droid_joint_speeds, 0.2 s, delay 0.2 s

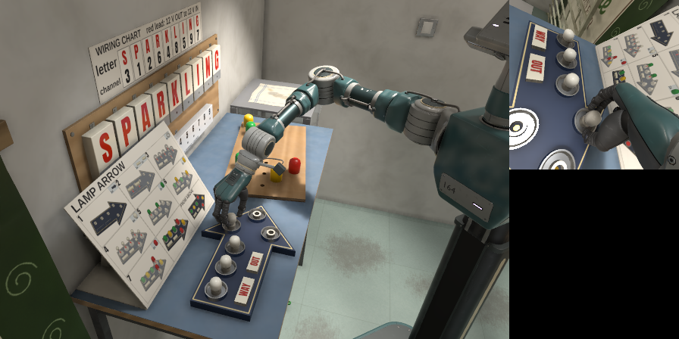R joints 91 77 -106 104 77 -40 15, 533 -333 60, 0 0 -100, 95 30 0, 35, tips 15 22 124, 24 72 125, 6 72 125, -10 41 65, -22 39 59. Torso joints 702. Base. Camera 840 417 758, -37 -75 -55, -90 43 3

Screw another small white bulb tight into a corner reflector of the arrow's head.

[0.05, -0.21, -0.04, -0.57, 1.42, -0.53, -2.25, 0.64, 0.000, 0.000, 0.000, 0.000, 0.000, 0.000, 0.000, 0.000, 0.000, 0.000, 0.000, 0.000, 0.000, 0.000, 0.000, -0.001, 0.000, 0.000, 0.00]
